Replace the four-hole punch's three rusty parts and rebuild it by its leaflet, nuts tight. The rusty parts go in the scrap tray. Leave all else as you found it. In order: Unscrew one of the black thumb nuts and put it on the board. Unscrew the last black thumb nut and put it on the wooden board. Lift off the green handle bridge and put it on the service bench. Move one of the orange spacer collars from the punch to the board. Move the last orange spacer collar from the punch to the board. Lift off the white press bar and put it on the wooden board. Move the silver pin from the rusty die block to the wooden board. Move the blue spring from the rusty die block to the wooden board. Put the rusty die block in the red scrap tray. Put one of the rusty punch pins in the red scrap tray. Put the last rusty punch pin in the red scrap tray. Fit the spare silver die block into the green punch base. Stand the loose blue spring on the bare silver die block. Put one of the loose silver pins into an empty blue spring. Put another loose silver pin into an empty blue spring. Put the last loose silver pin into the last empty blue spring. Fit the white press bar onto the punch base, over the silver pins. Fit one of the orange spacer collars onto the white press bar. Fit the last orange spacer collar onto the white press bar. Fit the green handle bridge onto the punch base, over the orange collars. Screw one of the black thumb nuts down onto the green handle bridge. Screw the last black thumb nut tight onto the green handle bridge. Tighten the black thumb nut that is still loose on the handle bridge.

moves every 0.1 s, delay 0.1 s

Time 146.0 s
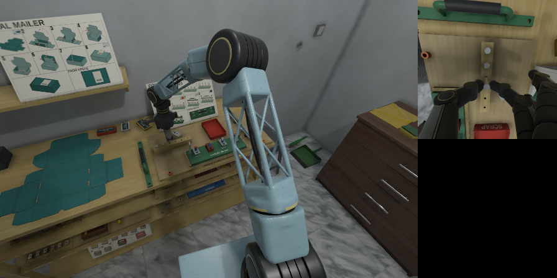C545 R444682433497600504461496592009t500481675i530595676m500514677r470596676e515548364

R501505500
R500506500
R500506499
R500506499
R500505500e502503504
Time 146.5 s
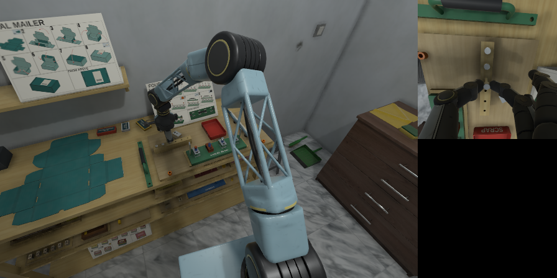C545 R444685433497600504461496592009t500481675i530595676m500514677r470596676e515549365

R500505500
R500505500
R500505500
R500505500
R501506500
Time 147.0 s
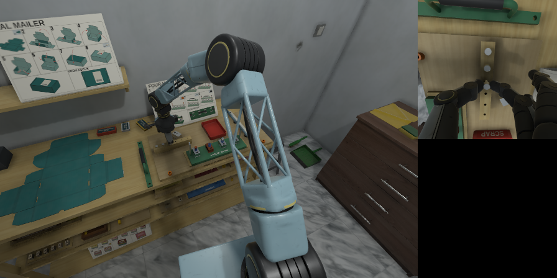C545 R444688433497600504461496592009t500481675i530595676m500514677r470596676e515551367

hold
R500502500
R500500500
hold
Rt500511496m500483493r500499500
Rt500505498m500492497
